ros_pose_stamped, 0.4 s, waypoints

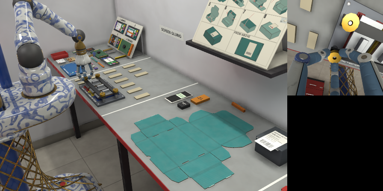R 372 280 66, 0 1 -100, -16 -99 -1, 24, tips 0 -20 146, 16 9 146, -19 10 147. Base. Camera -121 -1381 808, 41 78 -47, 87 -50 -7
pose: {position: {x: 0.3720, y: 0.2795, z: 0.0659}, orientation: {x: -0.997, y: 0.078, z: -0.001, w: 0.004}}
gripper: {position: 0.0236}
thumb: {thumb_x: 0.0000, thumb_y: -0.0202, thumb_z: 0.1463}
index: {index_x: 0.0159, index_y: 0.0088, index_z: 0.1462}
middle: {middle_x: -0.0187, middle_y: 0.0096, middle_z: 0.1465}
base: {forward: 0.0000, left: 0.0000, turn_left: 0.000}

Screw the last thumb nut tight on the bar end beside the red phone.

pose: {position: {x: 0.3699, y: 0.2783, z: 0.0659}, orientation: {x: -0.961, y: 0.278, z: 0.000, w: 0.002}}
gripper: {position: 0.0286}
thumb: {thumb_x: 0.0000, thumb_y: -0.0232, thumb_z: 0.1464}
index: {index_x: 0.0187, index_y: 0.0102, index_z: 0.1466}
middle: {middle_x: -0.0214, middle_y: 0.0109, middle_z: 0.1469}
base: {forward: -0.0001, left: 0.0001, turn_left: 0.000}
